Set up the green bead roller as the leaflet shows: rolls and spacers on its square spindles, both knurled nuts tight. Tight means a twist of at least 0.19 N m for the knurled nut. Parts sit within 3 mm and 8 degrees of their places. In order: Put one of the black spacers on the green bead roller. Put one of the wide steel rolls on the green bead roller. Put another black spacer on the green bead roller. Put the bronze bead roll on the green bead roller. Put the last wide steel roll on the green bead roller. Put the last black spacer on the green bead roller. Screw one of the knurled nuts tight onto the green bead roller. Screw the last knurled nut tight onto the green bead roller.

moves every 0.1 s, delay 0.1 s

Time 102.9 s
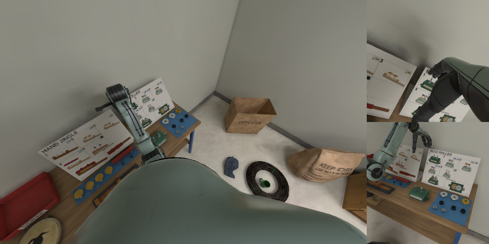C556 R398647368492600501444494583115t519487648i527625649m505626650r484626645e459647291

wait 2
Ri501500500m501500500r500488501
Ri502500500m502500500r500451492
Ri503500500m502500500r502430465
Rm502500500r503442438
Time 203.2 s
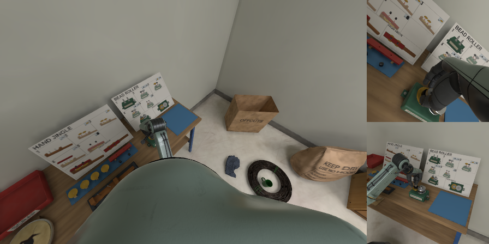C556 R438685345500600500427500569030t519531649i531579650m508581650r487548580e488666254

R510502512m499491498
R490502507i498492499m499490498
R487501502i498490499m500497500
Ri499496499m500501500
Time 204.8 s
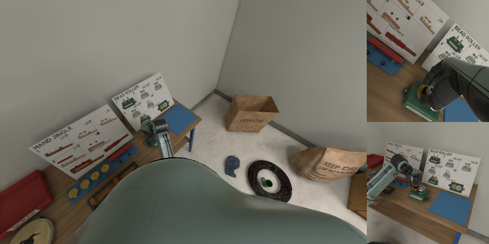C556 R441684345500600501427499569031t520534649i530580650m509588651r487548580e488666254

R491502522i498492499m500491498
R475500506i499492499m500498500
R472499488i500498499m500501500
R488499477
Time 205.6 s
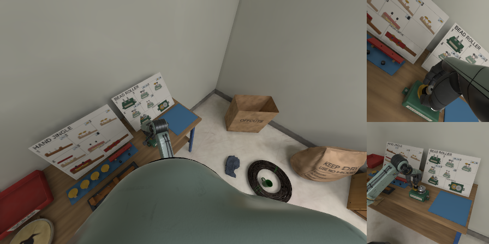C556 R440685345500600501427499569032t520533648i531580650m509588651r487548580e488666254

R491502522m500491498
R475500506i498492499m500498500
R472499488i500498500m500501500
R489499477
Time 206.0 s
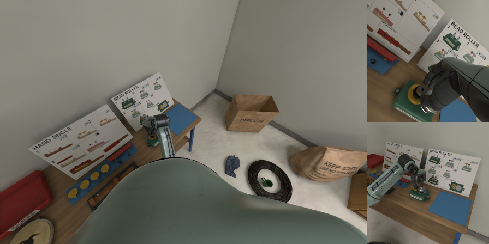C556 R438685351500600499427500569031t516529649i530580650m508578649r487548580e485664259

R510500478t506510499i500501500m500501500
R526501494i500501500
R529501512t500501500
R512502522m499491498
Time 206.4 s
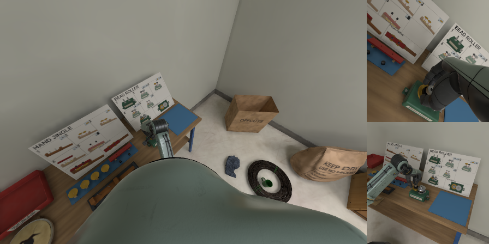C556 R440685345500600501427499569032t520533648i530579650m509588651r487548580e488666254

R491502522i498492499m499491498
R475500506i498492499m500498500
R472499489i500498499
R489499478m500502500
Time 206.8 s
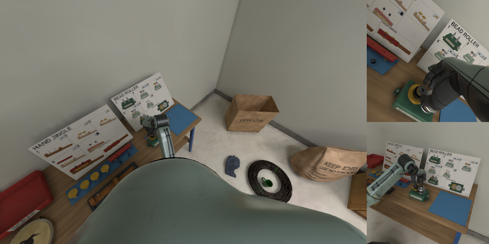C556 R438685351500600499427500569031t516529649i531579650m508579649r487548580e485664259

R510500478t506510499i500501500m500501500
R526501494
R529501512t500501500
R512502521m499491498
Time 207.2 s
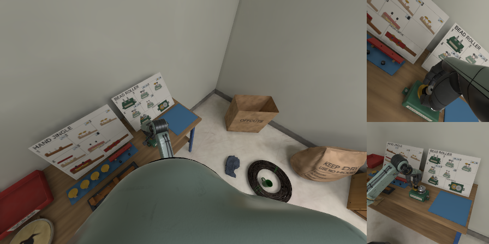C556 R440685345500600501427499569032t520533648i530580650m509588652r487548580e488666254

R491502522m500492498
R475500507i499492499m500498500
R472499489i500498500m500501500
R489499477
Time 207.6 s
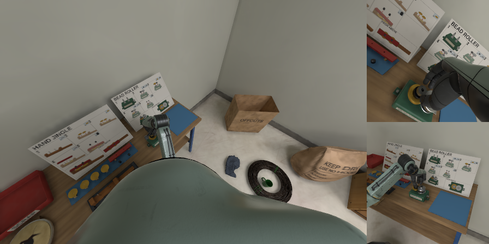C556 R438685351500600499427500569031t516529649i530580650m508579650r487548580e485664259

R510500477t508510499i500501500
R526500494t503505499
R529501512t501501500
R512502522t499499500m499490498
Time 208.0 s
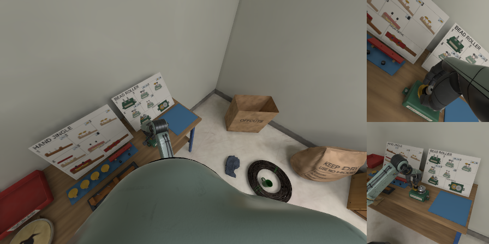C556 R440684345500600501427499569032t520533648i531580650m509589652r487548580e488666254

R491502522i498492499m500491498
R475500507i498492498m500498499
R472499490i500498499m500501500
R491499487t503504500
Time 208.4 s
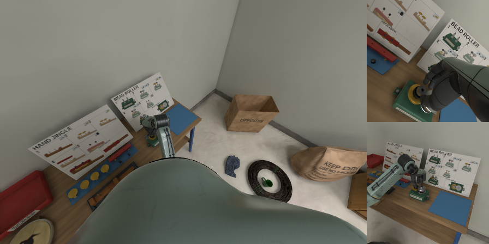C556 R438685351500600499427500569031t516529649i531579650m508578649r487548580e485664259

R511500493t507511500i500501501
R514500499t504509499i500501501
Rt501503499
Rt499499500
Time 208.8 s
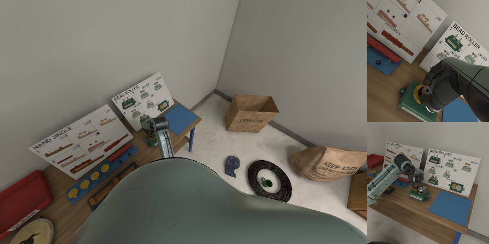C556 R439685348500600500427500569027t520533649i531580650m508580650r487548580e487665257

hold
hold
hold
R499500491
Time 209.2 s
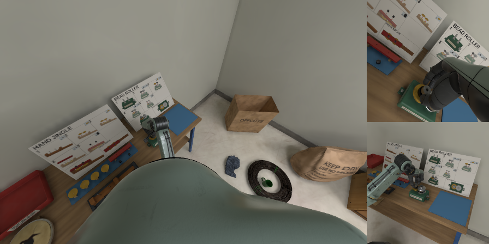C556 R439685348500600500427500569028t520533649i531580650m508580650r487548580e487665257

R499500484
R511500494
R522501510
R511502520m500490498
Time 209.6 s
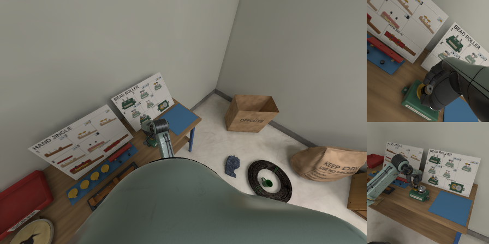C556 R441685345500600500427499569032t519532649i531580650m508588652r487548580e488666254

R492502522m500491498
R476500507i498492498m500498500
R472499489i499498499m500501500
R488499477
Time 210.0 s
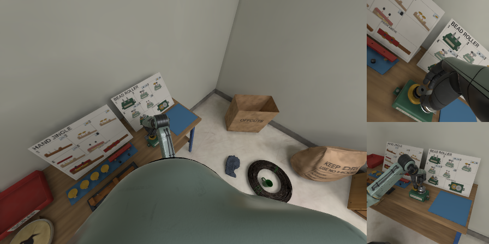C556 R438685351500600499427500569030t516529649i531580650m508578649r487548580e485664259

R510500477t507510499i500501500m500502500
R526500494m500501500
R529500512t501501500
R512502522m499491498
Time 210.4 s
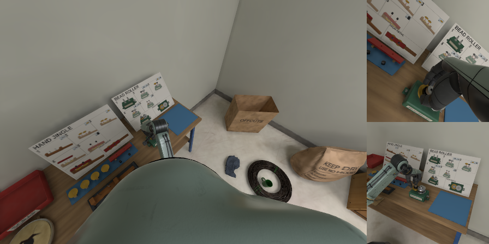C556 R440685345500600501427499569032t520533649i530580649m509588652r487548580e488666254

R492502523t499499500m499491498
R475501507i499492499m500498500
R472499488i500498500
R489499477m500501500
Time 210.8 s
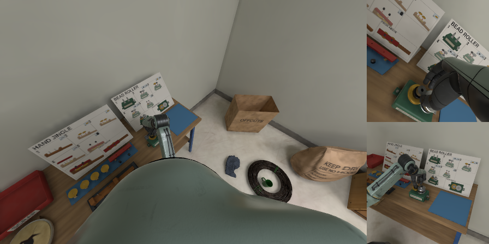C556 R438685351500600499427500569031t516529649i530580649m508579650r487548580e485664259

R510500478t507510499i500501500m500501500
R526501494
R529501512t501501500
R512501521m499491497
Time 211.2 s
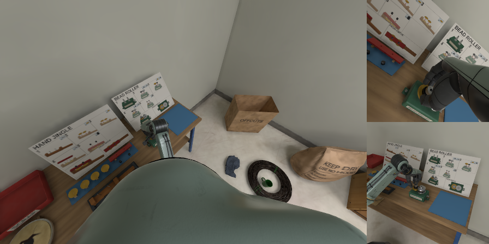C556 R440685345500600501427499569032t520533648i530579650m509588652r487548580e488666254

R492501522m500491497
R475500507i498492499m500498500
R472499489i500498500m500501501
R489499477
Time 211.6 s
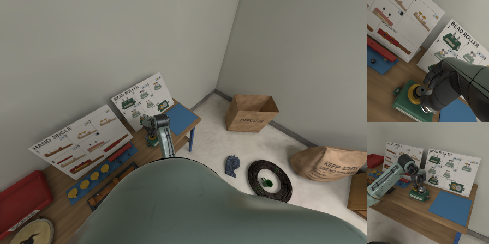C556 R438685351500600499427500569031t517528649i530580650m508578649r487548580e485664259

R510499477t507511499i500501500
R526500494t502505499i500501500
R529501511500499500500t500501500
R510502513499493500500m499490497
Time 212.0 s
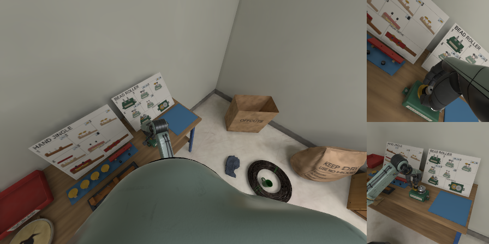C556 R441685345500600501427499569032t520533648i530580650m509589652r487548580e488666254

R492501509500485499500m500489497
R490500504500477499500i497492499m500493498
R495500501500472500500i499495499
R498500500500472500500i500499500m500501500
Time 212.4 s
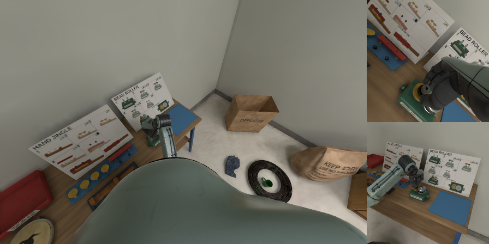C556 R440685348500600500414500551027t520533649i531580650m508578649r487548580e486664261

R500499500500477500500i501501500m500503501
R500499500499487500500m500503501
R501500501499496500500
R500500500
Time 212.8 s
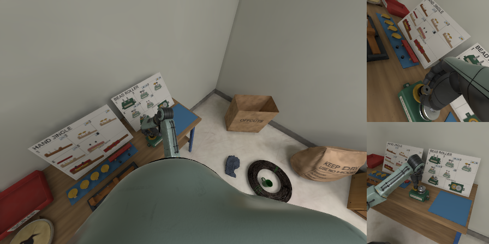C556 R439685348500600500402500520027t520533649i531579650m508579650r487548580e486662269

hold
hold
hold
Rt500504500i500497500m500497500
Rt500505500i500496500m500495500
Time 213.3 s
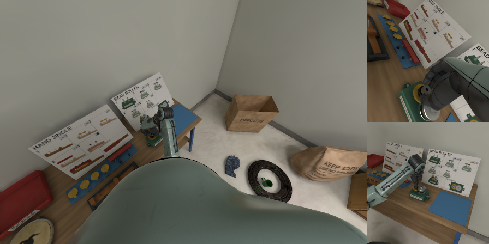C556 R439685348500600500402500520028t520533649i531580650m508580650r487548580e486662270

Rt500505500i500496500m500495500
Rt499500500i500496500m500498500
Rt500499500i500496500m500500499
Rt500506499i499498500m500497499
Rt502519495i498494498m500491497r500500497
Rt502524492i498491497m499488496r500500496
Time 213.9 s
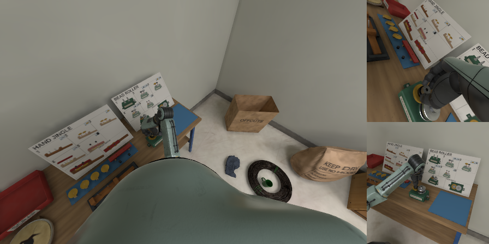C556 R439685348500600500402500520021t520536649i531574650m508576650r487548580e486662270

R500500500500504500500
R500500500500511500500t502522493i499490497m500488496r500500497
R500500500500516500500r500500497
R499500500500518500500t502523492i498489496m500488495r500500497
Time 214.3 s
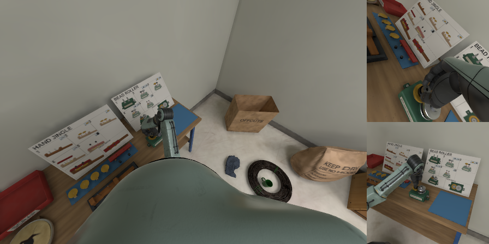C556 R439685348500600500404500528017t520538648i531574650m508575650r487548575e486663268

R499500500500519500500t503522493i498491497r500501497
R500500501501519500500t505525491i497490496m499486494r500501497
R500500501501518500500t507528490i497489496m499485493r500501497
R500499501500518500500t509531488i497487495m499483492r500501497
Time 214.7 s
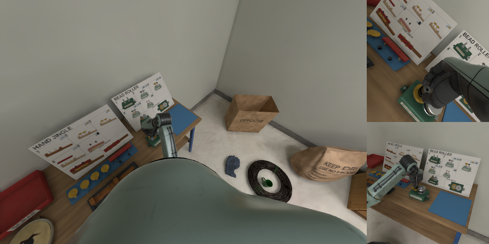C556 R439685348500600500415500553016t516539648i531573649m508575650r487549571e487664261

R500499501500519500500
R500500501500519499500t510531488r500501498
R500499500500518499500t511531488r500502499
R500499500501518500500
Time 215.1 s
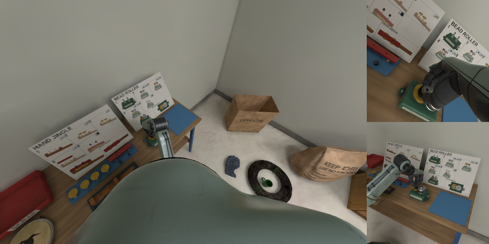C556 R439685348500600499433500574016t515539648i531572649m509575650r487551568e487665255

R500500501501518500500
R500499500500518500500t513531488
R500499500500517500500
R500500500500517500500
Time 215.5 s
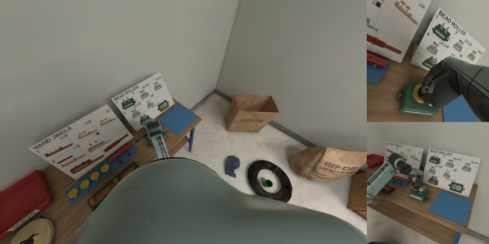C556 R439685348500600500455500589015t513539648i531572649m509575650r487552568e487666252

R499500500500516500500t516531488
R499500500500515499500
R500499500500513499500
R500499500500511500500t518531488
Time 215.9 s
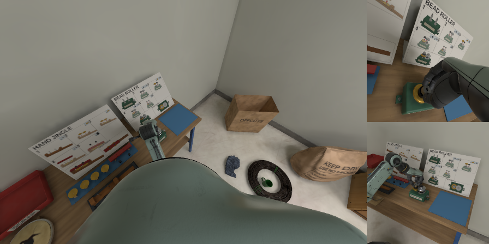C556 R439685348500600500477500597015t513539648i532572649m509574650r487552568e486666251

R500499500500509500500
R499500500t519532487i496486495
hold
Rt519532487i497484494m498487494
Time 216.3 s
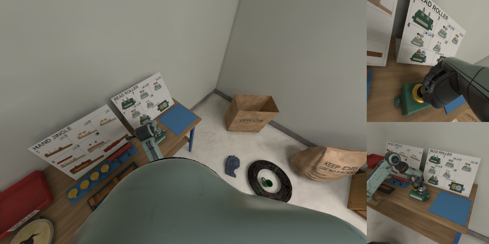C556 R439685348500600501488499599014t514539648i531574649m509572649r487552568e485666251

hold
Rt511517495i498492497m500493497
Rt499500500i499500500m501502501
Rt499499500i499500500m501503501
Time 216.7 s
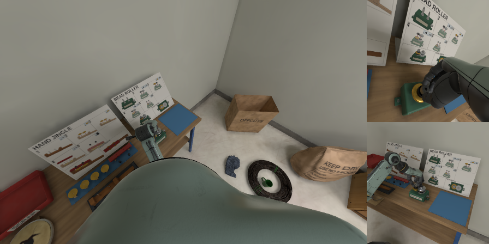C556 R439685348500600501489499599014t515539648i532575650m507570648r487552568e485666251

R496500499499500500500m501503501
R498494499t501500500i500501500
R499482499t502500500m501501500
R502470500504500500500t502496500i500505500m500504499r500500501
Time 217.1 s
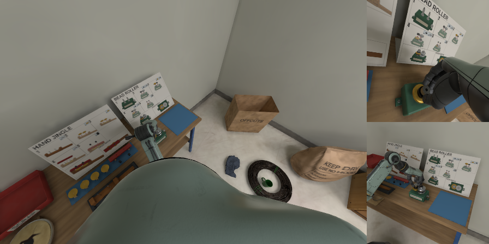C556 R439684348500600500489500599020t513536648i531576650m509575650r487552568e485666252

R506462502511500501500t503492500i500508500m500508500r500498505
R516463505515500502500t504489500i500511500m500511500r500499506
R527470511517500502500t504491500i500509500m500509500r500499506
R536479516517500501500i500504500r500499506
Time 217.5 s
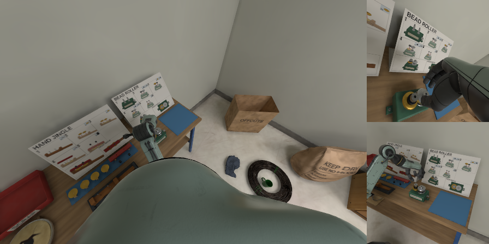C556 R442669350498599514489486598035t516529648i531584650m509583649r487551572e486666251

R540487518517501501500r500498505
R542491520518501502500r500498504
R542493520519500502500
R542493519519501501500
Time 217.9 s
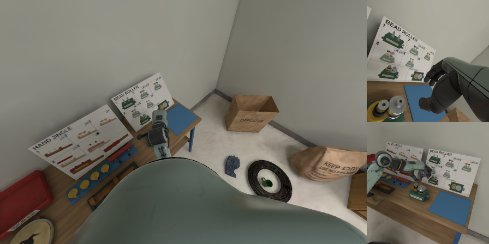C556 R459661358496592539491461592045t519524648i531588650m509588649r487549579e492667240

R542494519518501501500
R538495518518501501500
R532496516518501502500
R522498510515501502500
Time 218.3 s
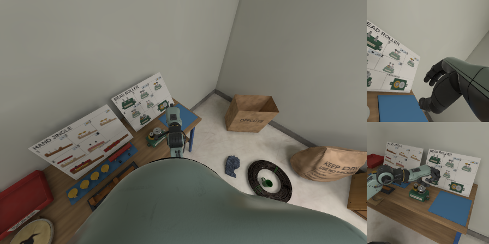C556 R476658368494578562492438578045t519524648i531588650m509588649r487548579e492666231

R511500504
hold
hold
hold
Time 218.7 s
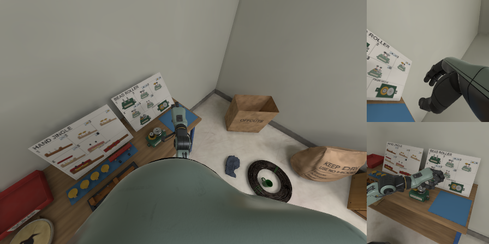C556 R482656371493570571494428569045t519524648i531588650m509588649r487548579e491666228

hold
hold
hold
hold
